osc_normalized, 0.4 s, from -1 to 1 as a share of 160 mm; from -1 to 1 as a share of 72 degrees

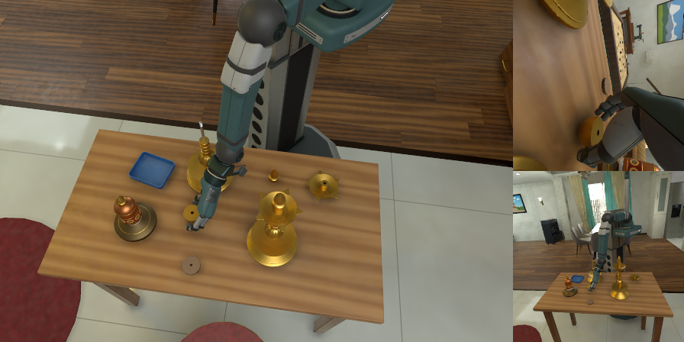R 141 -611 26, -40 -41 -82, 72 -69 0, 63, tips 15 8 125, 21 86 126, 4 86 126. Base. Camera 565 -776 1033, -35 35 -87, 67 74 2

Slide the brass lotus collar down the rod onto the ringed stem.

[-0.009, -0.006, -0.013, 0.001, 0.000, -0.002, -0.06, 0.000, 0.028, 0.000, 0.000, -0.039, 0.000, 0.000, -0.037, 0.000, 0.000, 0.000, 0.000]
